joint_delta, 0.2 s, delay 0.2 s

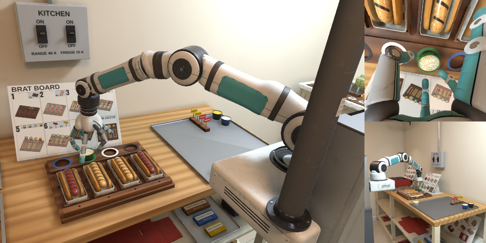R joints -32 68 49 0 58 -12, 685 398 82, 6 3 -100, 71 70 7, 67, tips 0 -42 147, 113 -36 129, 24 34 147, -24 34 147, -113 -37 129. Torso joints 762. Base. Camera -286 631 688, 74 -51 -44, -53 -84 9

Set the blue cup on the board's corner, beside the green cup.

R563399661495435475501t500500500i501500500m500501500r500500500l501500501 B500500500
